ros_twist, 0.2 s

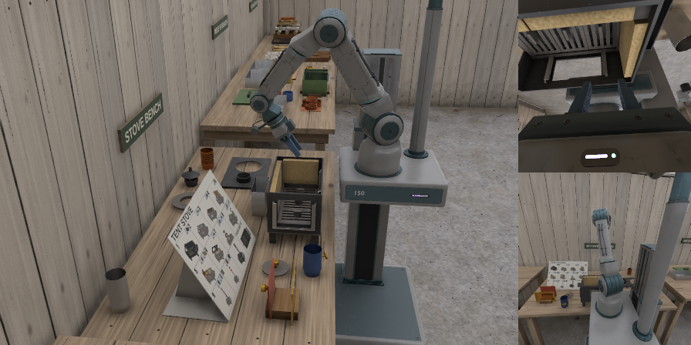R 32 -286 922, -1 56 -83, -100 -1 1, 42. Base. Camera 1687 -197 1625, -89 -12 -43, -13 99 -2

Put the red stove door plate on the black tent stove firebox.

twist: {linear: {x: 0.281, y: -0.030, z: 0.005}, angular: {x: -0.05, y: -0.03, z: 0.00}}
gripper: {position: 0.047}
cmd_vel: {linear: {x: 0.000, y: 0.000}, angular: {z: 0.00}}
